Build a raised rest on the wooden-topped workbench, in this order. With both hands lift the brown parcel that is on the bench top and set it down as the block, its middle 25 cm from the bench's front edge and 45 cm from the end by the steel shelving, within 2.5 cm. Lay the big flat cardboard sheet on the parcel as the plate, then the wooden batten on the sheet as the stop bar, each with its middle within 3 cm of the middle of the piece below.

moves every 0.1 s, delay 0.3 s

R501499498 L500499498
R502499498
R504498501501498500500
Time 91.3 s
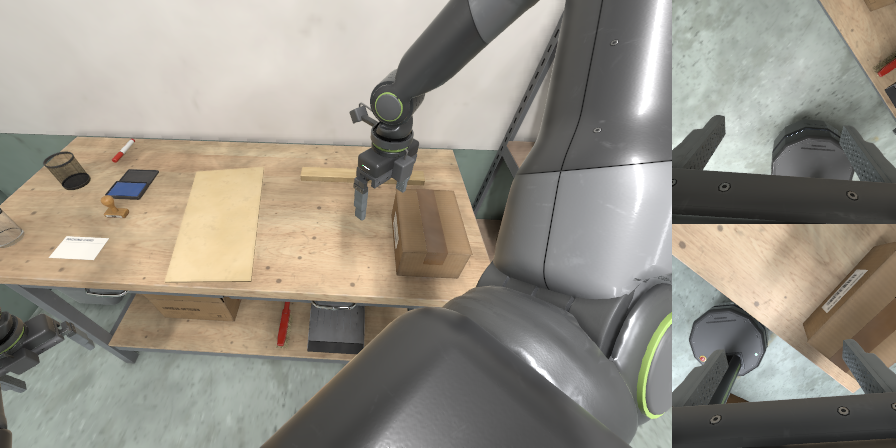C548 R520608365500600500575500566110e557494338 L356664303500600500575500567110e401610244

R509498506501494500500
R516499512501491499500
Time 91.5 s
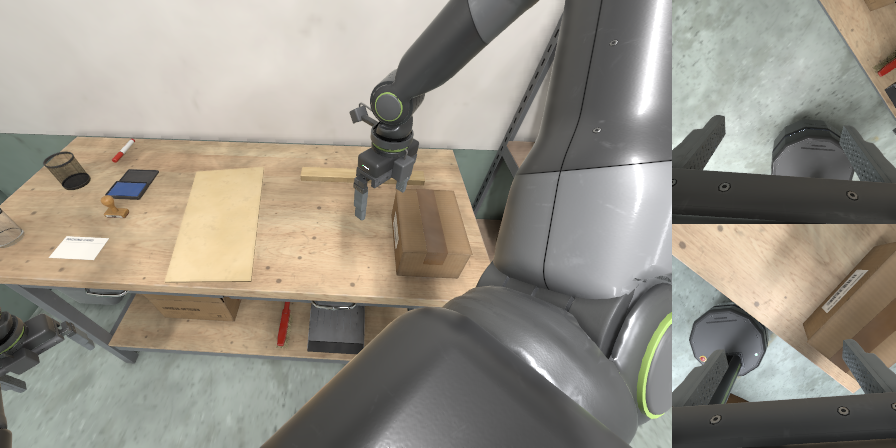C548 R521608365500600500575500566110e557494339 L356664303500600500575500567110e401610244

R523500517502489498500
R529501521503487497500
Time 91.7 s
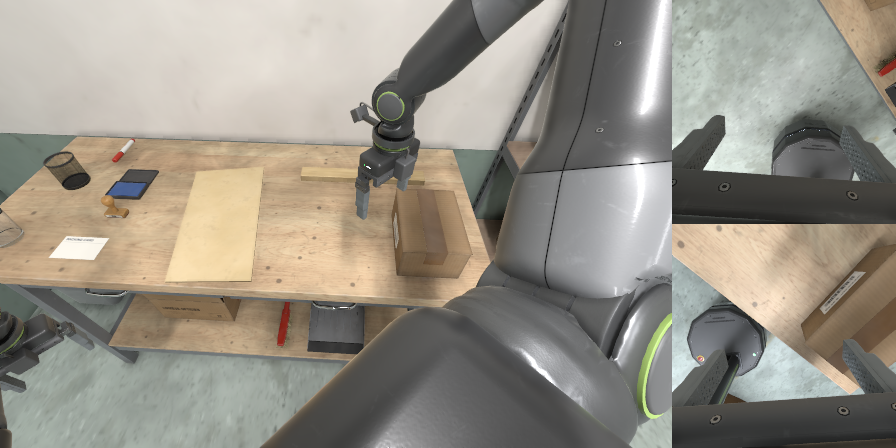C548 R522608366500600501573500568110e558494339 L356664303500600500575500567110e401610244

R536503524503485496500
R544506524503484494500
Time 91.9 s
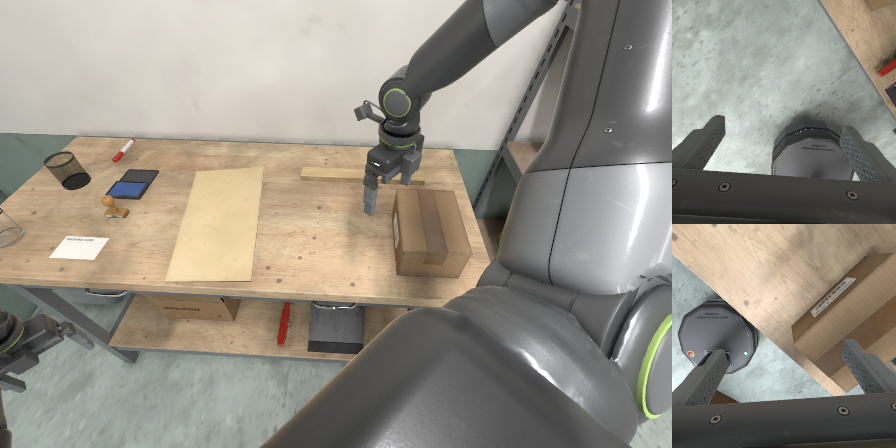C548 R526608369501600501568499574110e563496339 L356664303500600500574500567110e401610244

R551509523502483493500
R556512521501484491500
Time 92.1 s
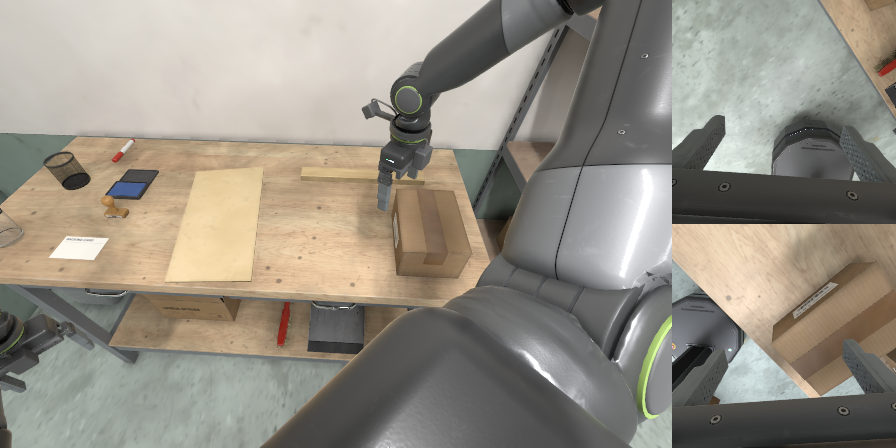C548 R532608375503600504559496580110e570500339 L356664302500600500574500567110e401610244

R560516516500485490500
R562519510498486489500
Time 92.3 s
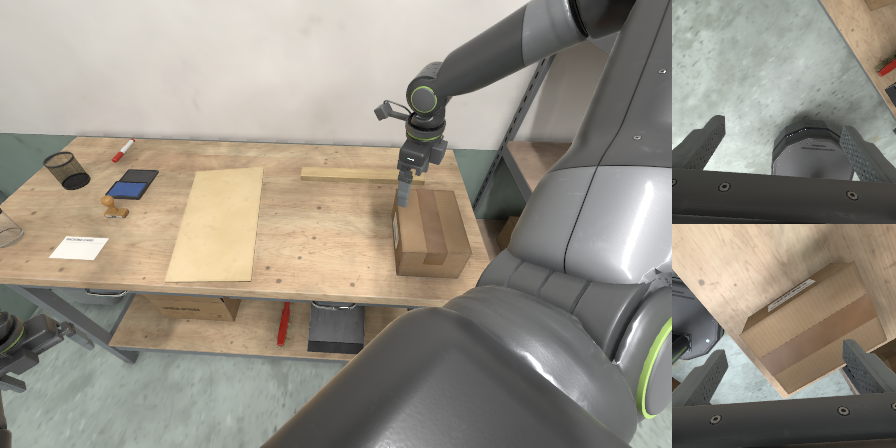C548 R540610379505600505551493586110e579507339 L356664302500600500574500567110e401610244

R562522503496488489500e525537492
R560523496495489489500e523539490
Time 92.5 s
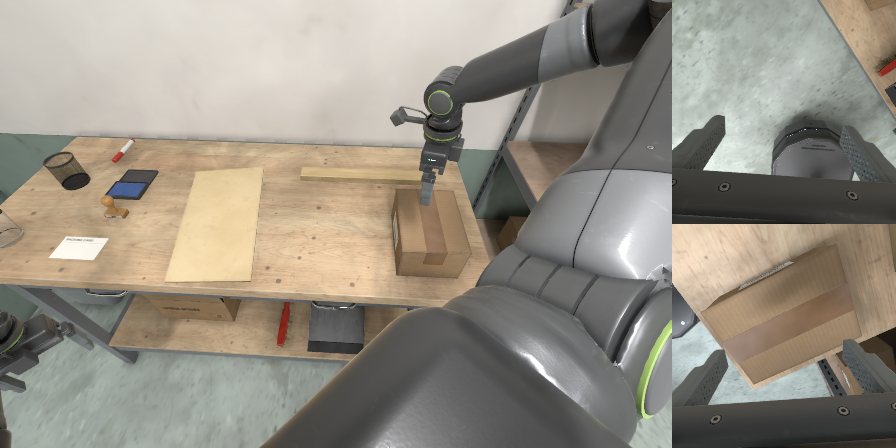C548 R555614386512599507537489592110e588516338 L356664302500600500574500567110e401610244

R554524490493491489500e522541487
R548523486492492490500
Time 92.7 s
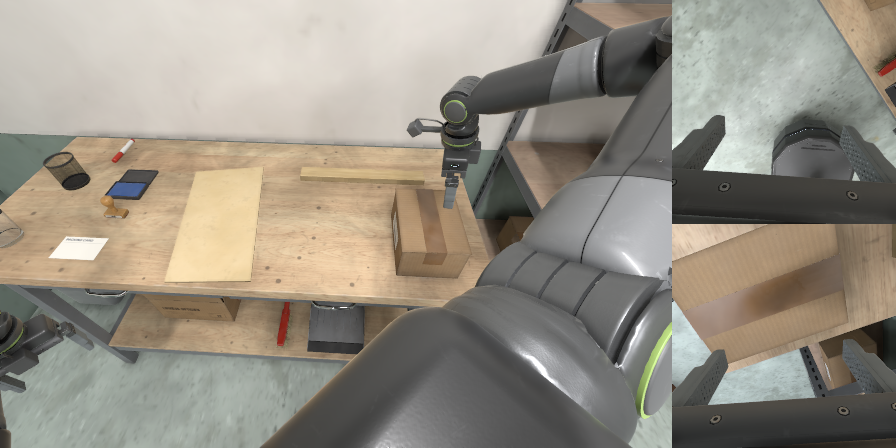C548 R564618388517598507528489595110e595526336 L356664302500600500574500567110e400610244

R539521486493494492500
R530516486494496494500
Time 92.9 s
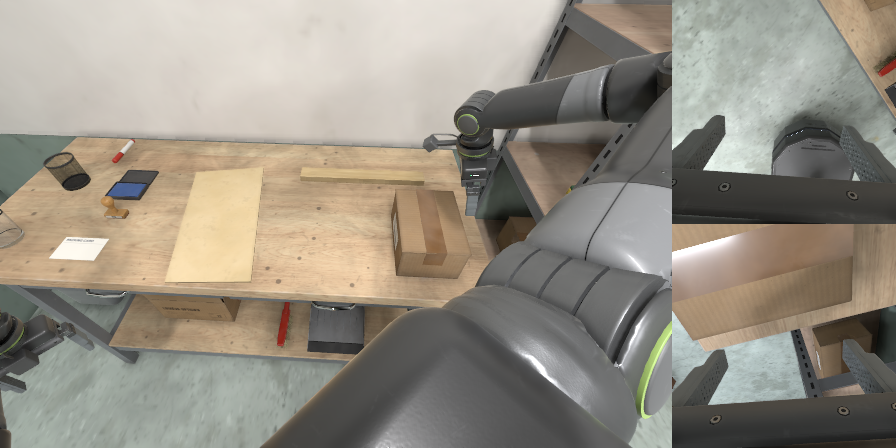C548 R580626388526596503518492598110e601534334 L356664302500600500574500567110e400610244

R520511488495497496500
R511506491497498497500
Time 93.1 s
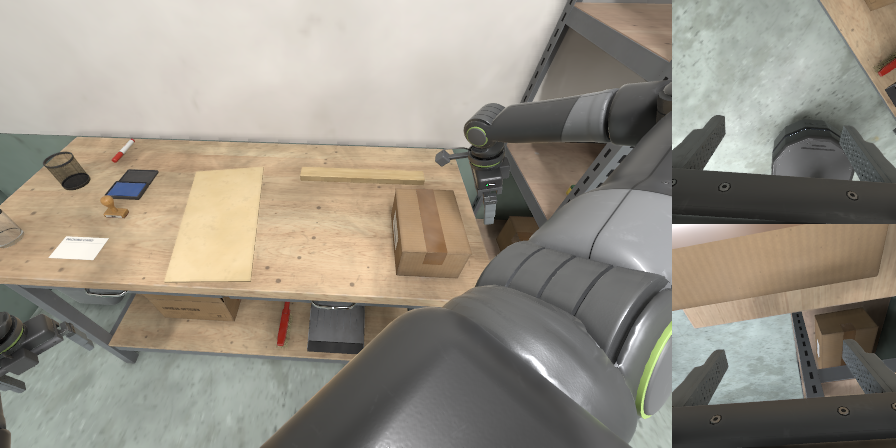C548 R590631386532595499512497599110e604541331 L356663302500600500574500567110e400610244

hold
hold
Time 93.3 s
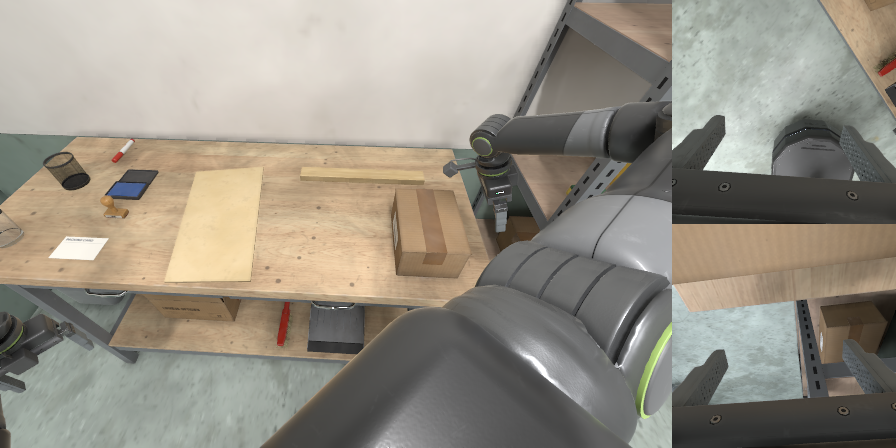C548 R596635383536593495509502600110e606547329 L356663302500600500574500567110e400610244

R500498498500500500500
hold
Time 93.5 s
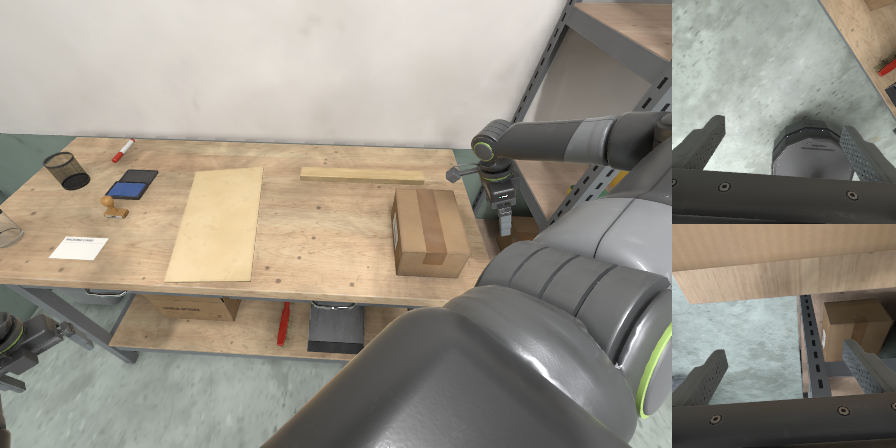C548 R597636382537593494508503600110e607550328 L356663302500600500574500567110e400610244

R501499498 L501499499
R499503497501500504500 L505496501501499499500
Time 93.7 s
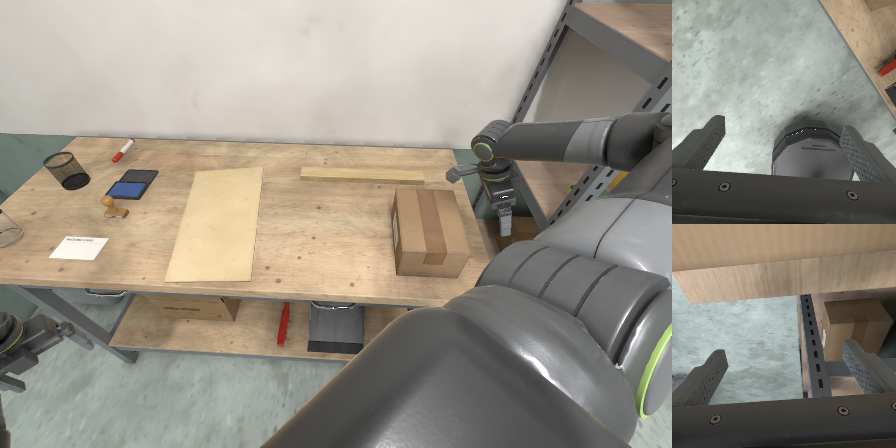C548 R597636382538592494508503600110e607550328 L356664302500600500574500567110e400610244

R495510496501500508480 L509492504501499497460
R490520494502500515500 L516487509502498495460
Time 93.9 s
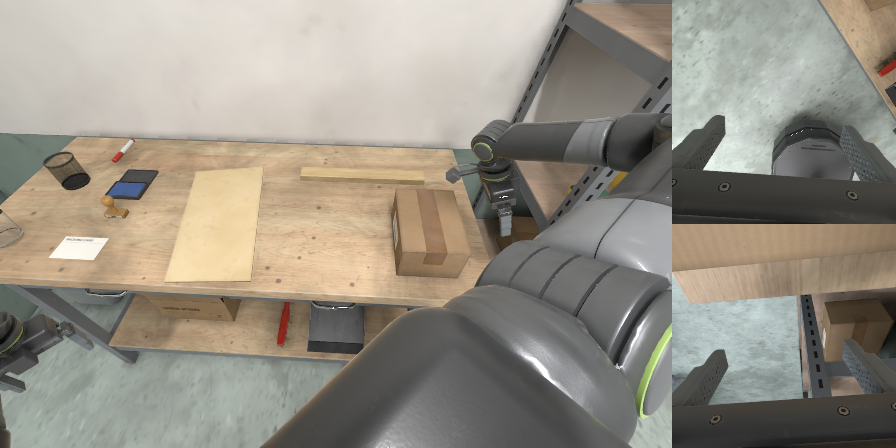C548 R597636382538592494508504600110e607551328 L356664302500600500574500567110e400610244

R485530492503500522500 L524482515503497492460
R483533492503499525500 L529477519504496490500
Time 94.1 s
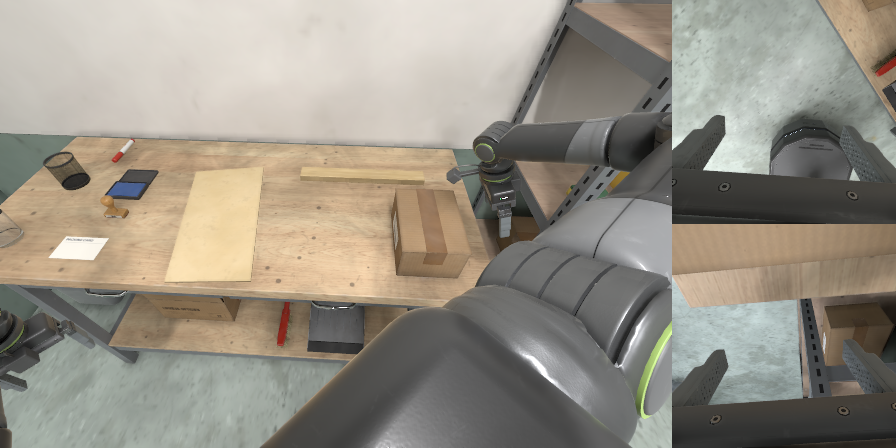C548 R597638382534594495507503600110e608550328 L357663303501600501574499567110e401610244

R481533493504500526500 L532474521504495490500
R479526494503500521500 L533474521504495489460
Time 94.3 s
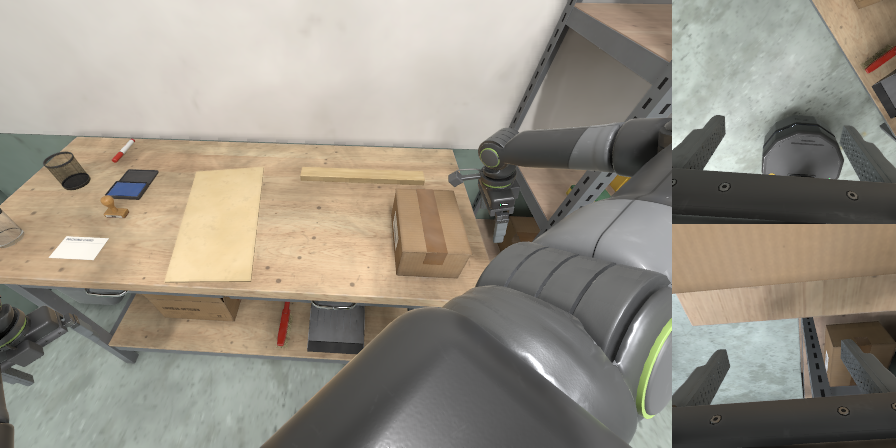C548 R594644381521598496507503600099e609551327 L361660306506600502572494569110e401609245

R477517496502500514500 L533474520504496489460
R475508498502500507500 L532474521504496489460
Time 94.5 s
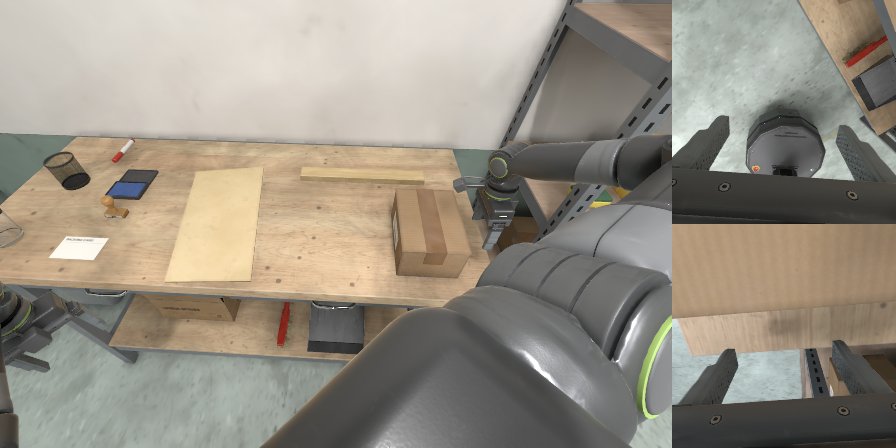C548 R590652379502600498506502600090e611555324 L368654311513599506569487571095e402608247

R473501499501500503500 L532474521504495489460
R470498500 L532473521504495489460
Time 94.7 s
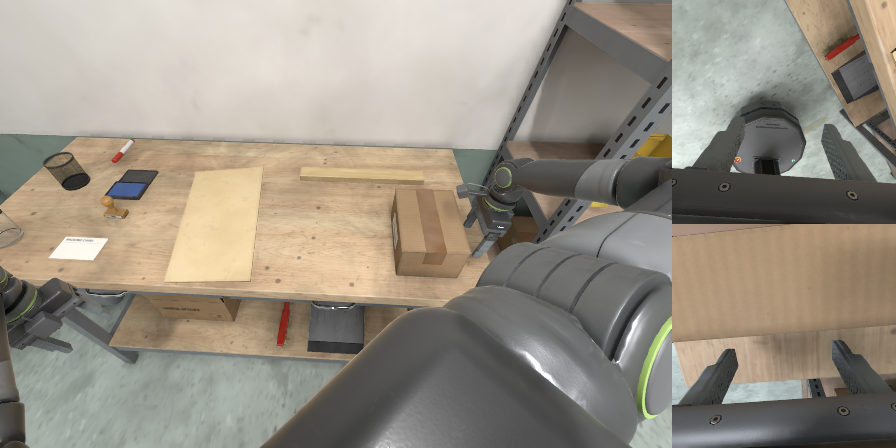C548 R585657379487599500506501600090e612561320 L375648316521597509565479573066e403607249

R467499500 L532473521504496489470
R463499501 L532473521504496488500
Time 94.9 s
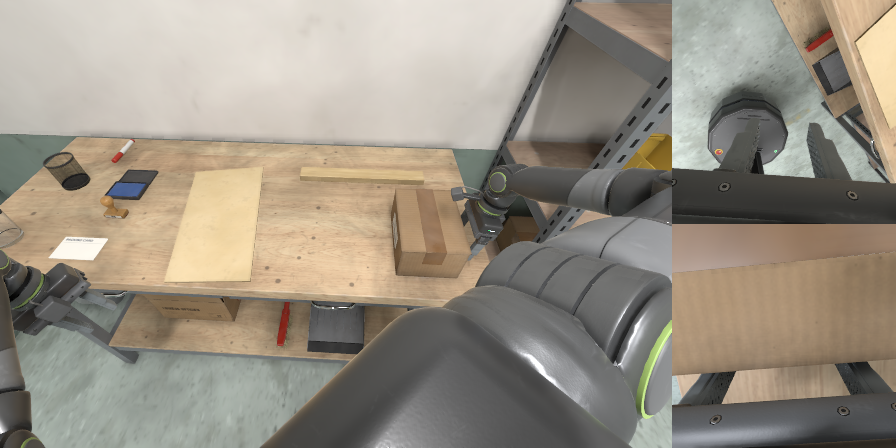C548 R579659379483599501506500600090e612566319 L382643321528595513561472574037e404606252

R461498501 L532473521504495488500
R460498501 L532473521504495489500
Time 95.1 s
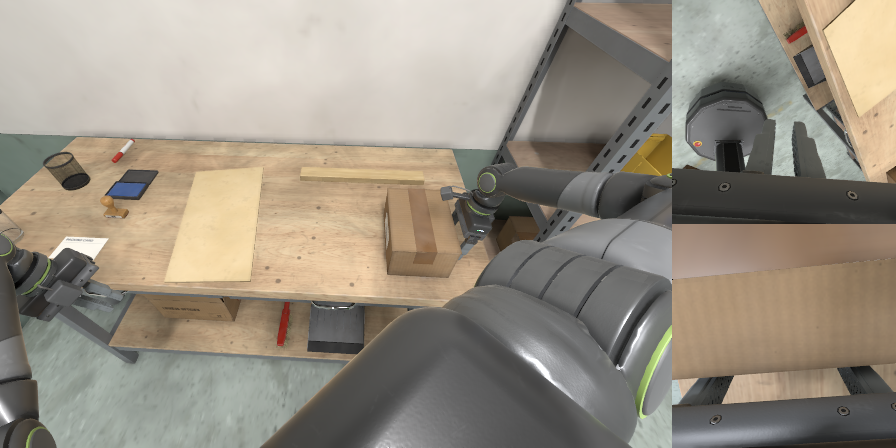C548 R573659379483598501506500600090e611569320 L390637326536592517555465575009e406605255

R461499501 L532473521504496489500
R461499501 L532472521504496489500
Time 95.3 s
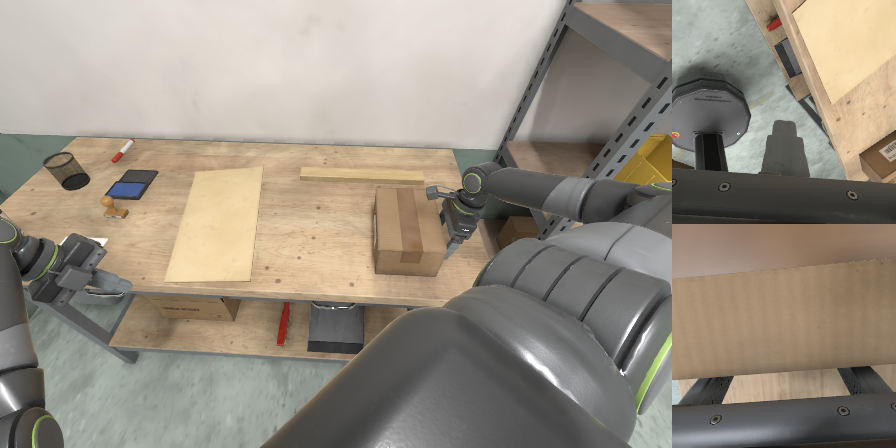C548 R564659379483598501506500600090e609574320 L397631331543588521549458576000e407603257

R460498500 L532472521504495489500
R460499500500500500500 L532472521504495489500
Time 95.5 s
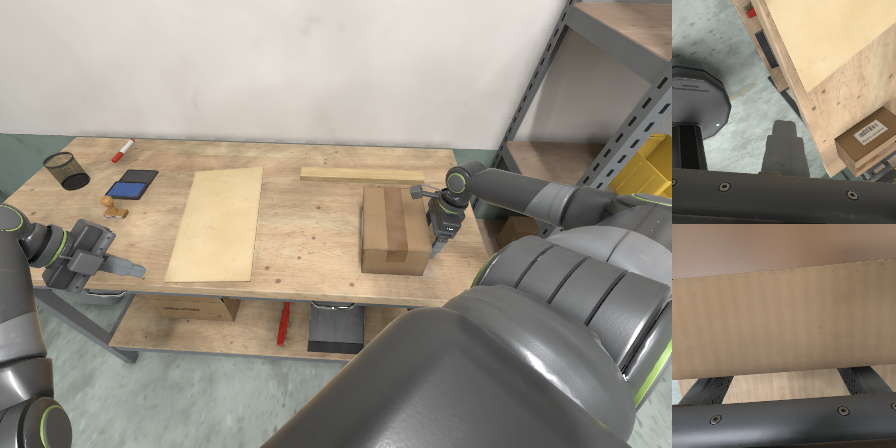C548 R555659380483598501506500600090e606580321 L404625336549583525543452577000e409602259

R461499500500501500500 L532472521504495489500
R461499498500504500500 L531473521504495489500
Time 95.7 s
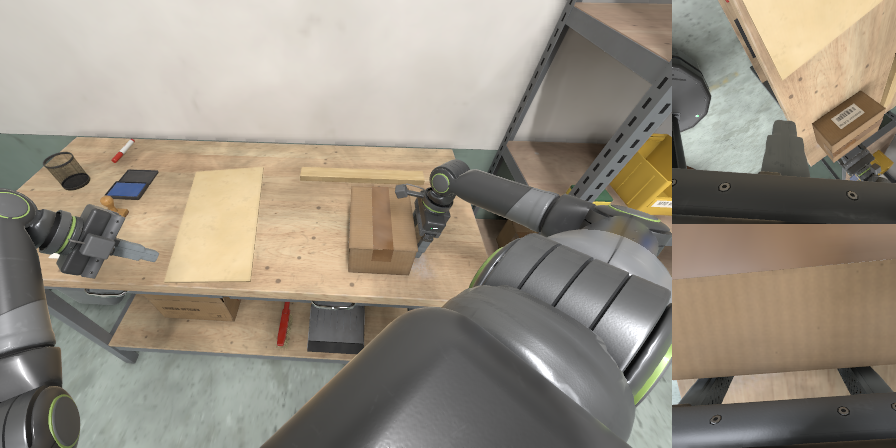C548 R547659380483598501506500600090e601587323 L411619341555578529536446576000e411600262

R461499496500507501500 L531472521505496489500
R461499495501511501500 L531472520504496489500
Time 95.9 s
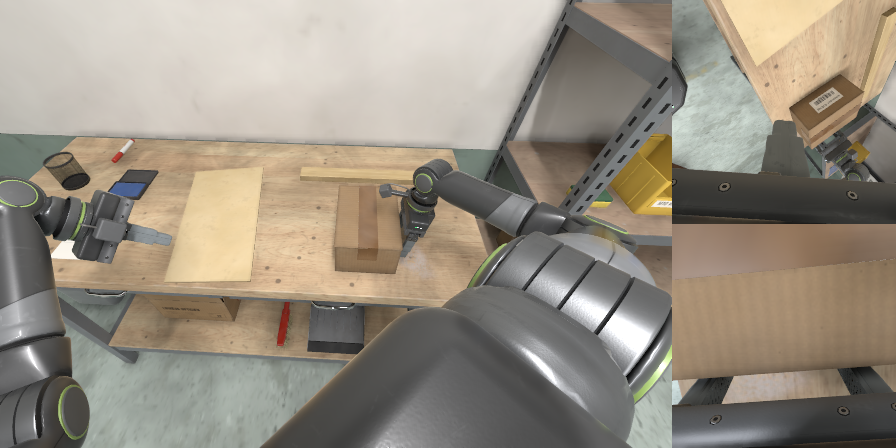C548 R538659381483599501507500600090e596594324 L418613347560572533528442576000e413599265

R461499494501515500500 L531472520504495489500
R461499495500516500500 L531471521504495489500
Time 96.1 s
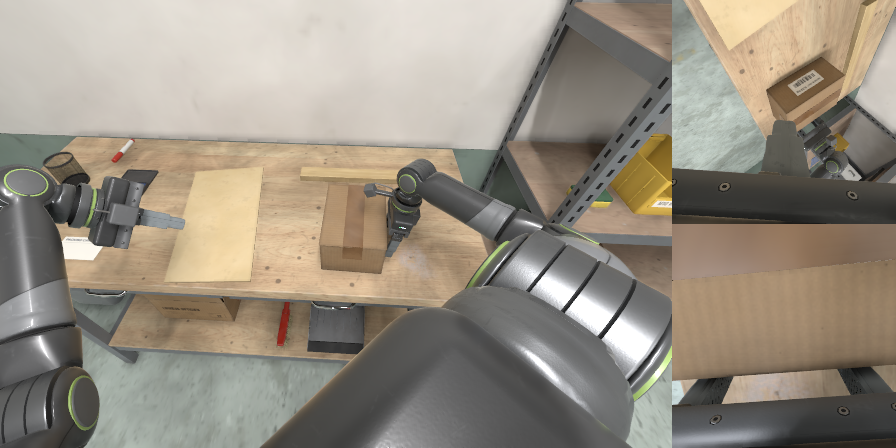C548 R529659380483599501511501599090e590601325 L425607352565566538520437575000e416597267

R461498497500516500500 L531471521504495489500
R461499501500517500500 L531472520504495490500
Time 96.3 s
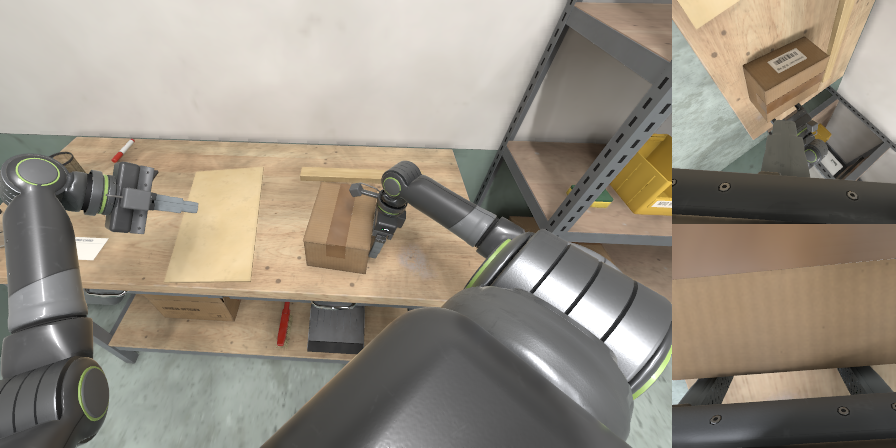C548 R521659380483599504521500598090e583607325 L433601357569559542512434574000e418596269

R462499503500517501500 L530472520505495490500
R465499504500516501500 L527474519504496490500
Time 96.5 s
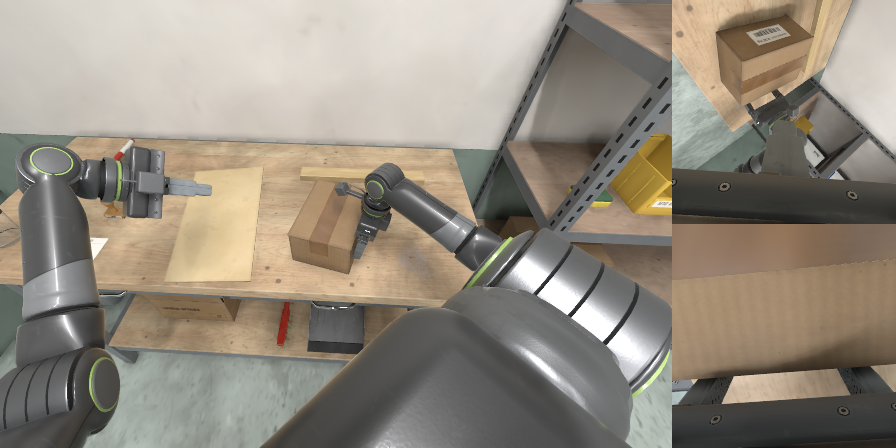C548 R512659379484599505533500594090e575613325 L439594362572552546504431572000e421594272

R469499504501514500500 L525477516503496491500
R477499503501510500500 L519482511503497493500
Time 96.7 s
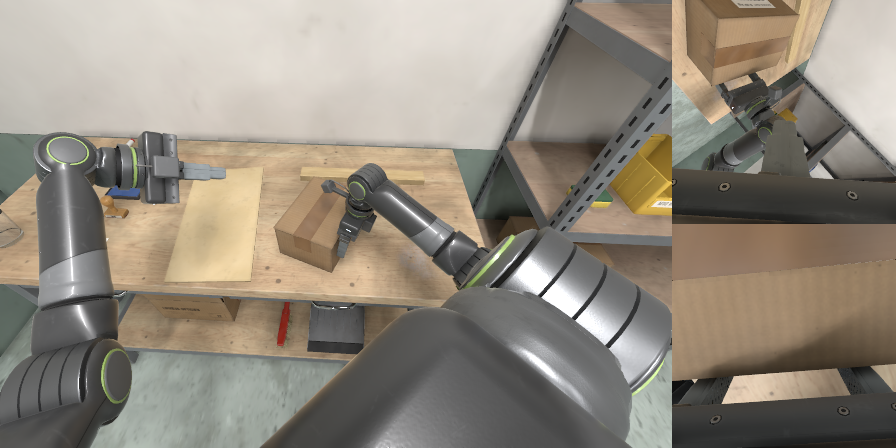C548 R503659380485599507545500589090e566618325 L447588367574545550496429570000e425592274

R485499502500506500500 L512488506502498496500
R493499500500503500500 L506493502501499498500
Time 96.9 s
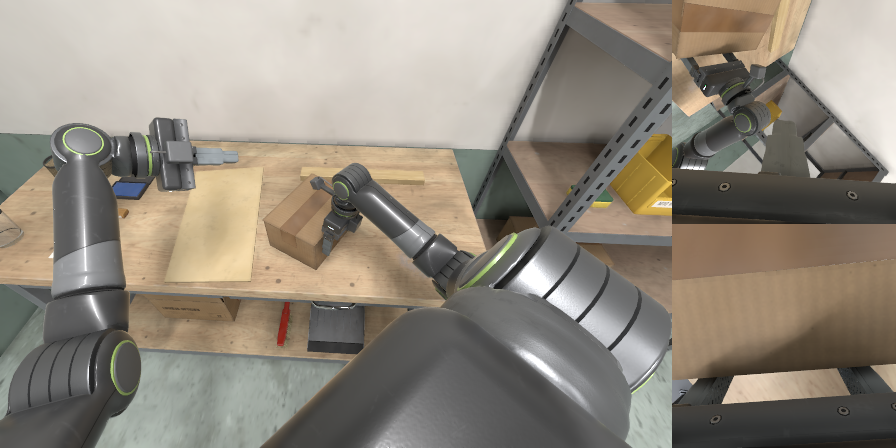C548 R496659381486599509556500583090e557621326 L452583372575538553488428568000e428590276

hold
R500499499
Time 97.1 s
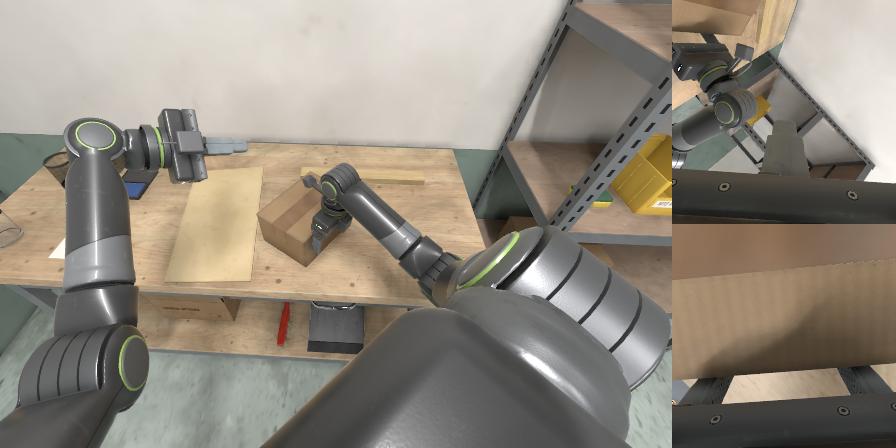C548 R492659381486599510560500580090e550622326 L456580374576534555484427567000e430589277

hold
hold
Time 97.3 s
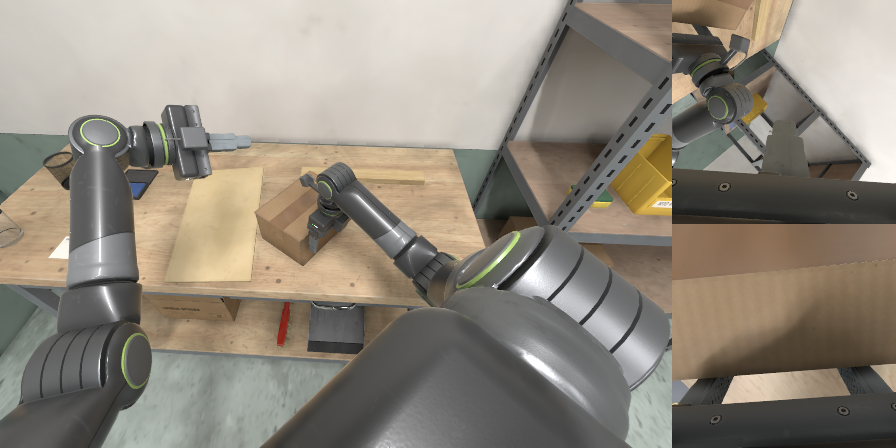C548 R490659382487599510562500578090e548622326 L457579375576533556483427566000e431588277

hold
L500499496
R501498497 L500499495
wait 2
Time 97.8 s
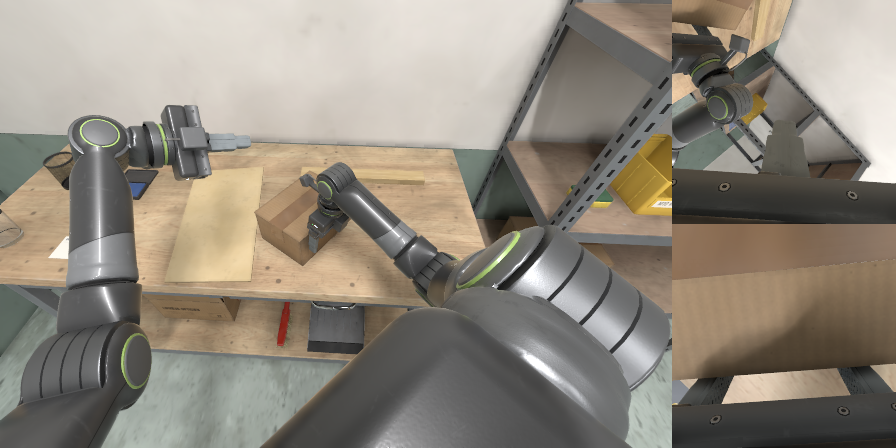C548 R490659382487599510562500578090e548622326 L457579375576533556483427566000e431588277

R500499499
hold
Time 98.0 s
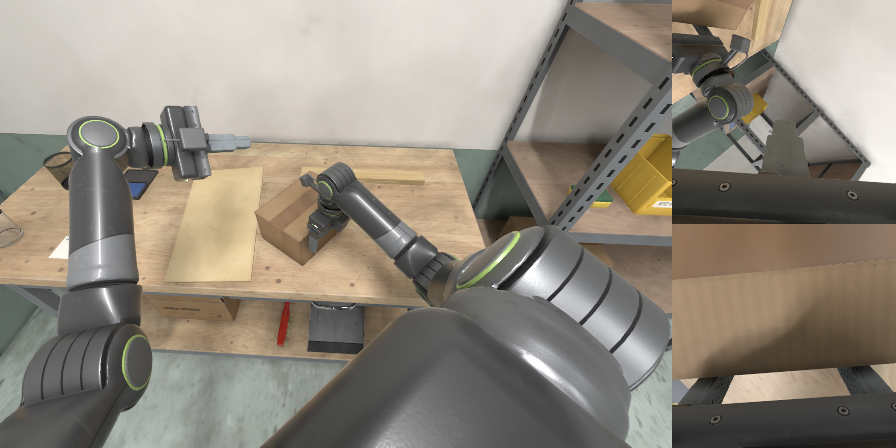C548 R490659382487599510562500578090e548622326 L457579374576533556482427566000e431589277

hold
R503499496
R507497494 L499499497
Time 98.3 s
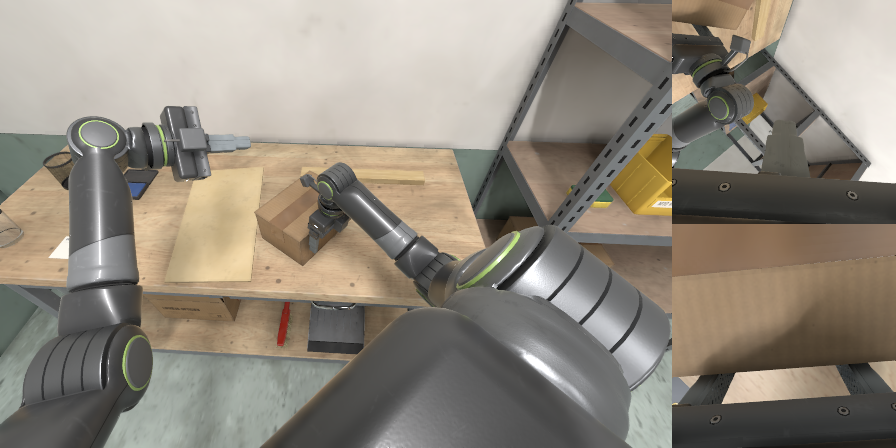C548 R491659382487599510562500578090e548623326 L457579374576533556483427566000e431589277

R511491495500499501500 L498499497500501500500
R514483498499499502460 L497499497
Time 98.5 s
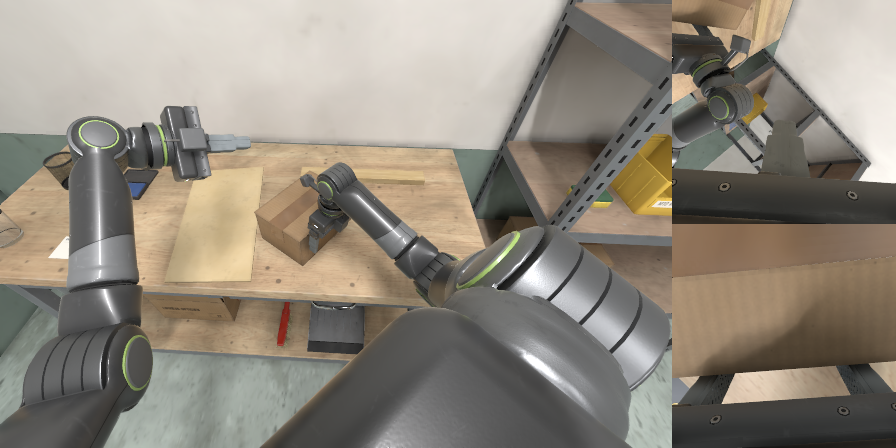C548 R491659382487599511562500578090e548623326 L457579374576533556483427566000e432589277

R516472505497498504460 L497500497500502500500
R515462512496496506460 L497501497
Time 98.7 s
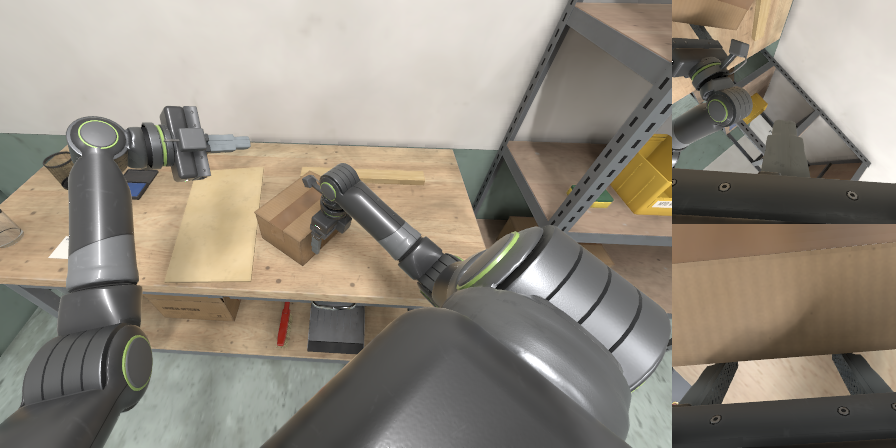C548 R493658380486599510562500578090e550623325 L457579374576533556483427566000e432589277

R512455520496495508460 L497500498500501500500
R509453525495495510460 L497500498
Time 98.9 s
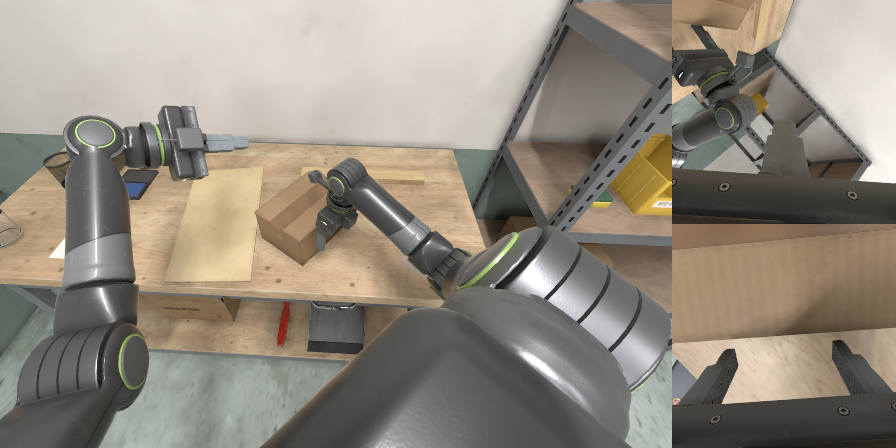C548 R496653381484598509561503579090e555620327 L456579374577533555483427566000e431588277

R505452529496496512460 L498501498
R501453532497496513460 L498501498
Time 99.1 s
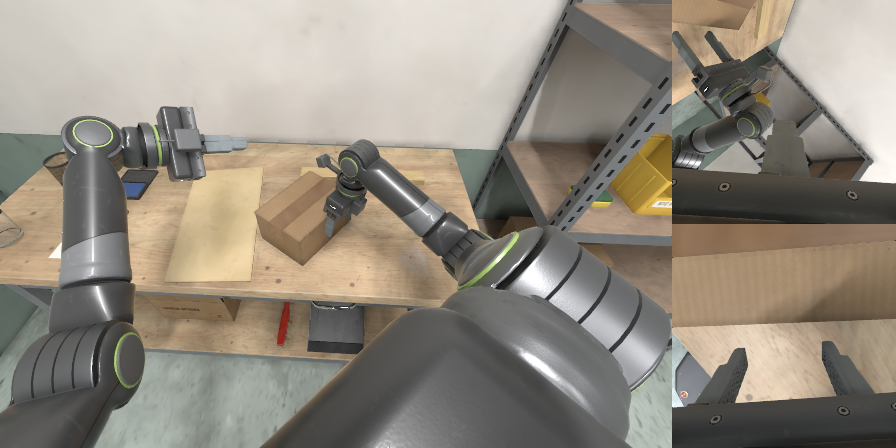C548 R499644385479598505558508581063e561614332 L455579374577533554484427567000e429588277

R498454534497495515471 L499502498
R496454535498495516500 L501502498
